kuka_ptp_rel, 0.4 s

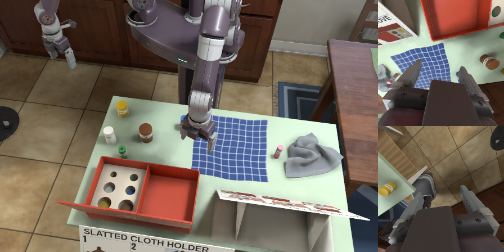R joints 31 21 23 106 0 30 -31, 367 -374 188, 0 0 -100, 0 -100 0, 94. L joints 17 24 19 105 0 32 -17, 416 299 197, 0 0 -100, 0 -100 0, 94. Torso joints 770. Base. Camera 971 578 1155, -51 -29 -81, -53 85 3

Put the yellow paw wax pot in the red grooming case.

R: PTP_REL {A1 0.14, A2 0.15, A3 -0.01, A4 -0.16, A5 0.08, A6 0.05, A7 -0.21}
L: PTP_REL {A1 -3.99, A2 -2.78, A3 2.18, A4 4.03, A5 0.38, A6 -5.60, A7 0.64}
L: GRIP(89.0)
SET_base({forward 0.3, left -0.4, turn_left -0.01})
